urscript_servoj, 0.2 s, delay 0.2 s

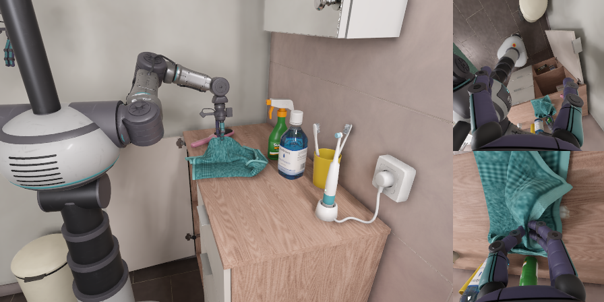R joints 113 -7 -69 98 -120 71 92, 273 -387 919, -14 -2 -99, 98 15 -14, 0, tips 0 -8 97, 8 4 98, -8 4 98. L joints 161 32 56 83 144 109 22, 262 170 1188, 0 0 -100, 94 -34 0, 83, tips 0 50 96, 8 -49 97, -8 -49 97. Torso joints 286. Camera -618 -322 1290, 90 -8 -43, -10 -100 -1
servoj([1.9728, -0.1308, -1.2049, 1.7107, -2.0938, 1.2330, 1.5996]) # right
rq_move(254) # right
set_thumb([0.000, -0.008, 0.097]) # right
set_index([0.008, 0.004, 0.098]) # right
set_middle([-0.008, 0.004, 0.098]) # right
servoj([2.8158, 0.5651, 0.9792, 1.4510, 2.5201, 1.9107, 0.3838]) # left
rq_move(0) # left
set_thumb([0.000, 0.050, 0.096]) # left
set_index([0.008, -0.049, 0.097]) # left
set_middle([-0.008, -0.049, 0.097]) # left
set_torso([0.286])

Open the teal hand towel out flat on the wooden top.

servoj([2.1394, -0.0766, -1.3047, 2.0384, -2.0942, 1.1162, 1.2358]) # right
rq_move(255) # right
set_thumb([0.000, 0.026, 0.063]) # right
set_index([0.008, -0.026, 0.074]) # right
set_middle([-0.008, -0.025, 0.074]) # right
